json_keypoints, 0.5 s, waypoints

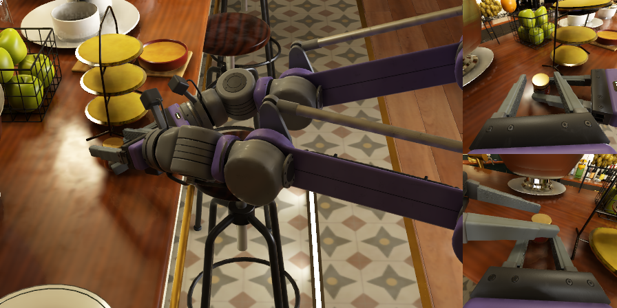R 773 -252 13, 88 35 -33, 37 -93 0, 39. L 774 -250 50, 67 -64 -37, -69 -72 0, 58. Camera 511 770 761, 5 -81 -58, -100 -4 -3
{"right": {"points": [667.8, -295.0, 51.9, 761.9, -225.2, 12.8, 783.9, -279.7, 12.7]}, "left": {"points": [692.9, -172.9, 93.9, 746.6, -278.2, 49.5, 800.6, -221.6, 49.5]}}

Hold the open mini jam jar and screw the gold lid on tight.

{"right": {"points": [647.4, -285.9, 60.6, 747.8, -232.1, 21.4, 755.8, -250.9, 21.4]}, "left": {"points": [673.3, -164.3, 126.8, 724.8, -267.5, 75.7, 778.7, -210.9, 75.5]}}
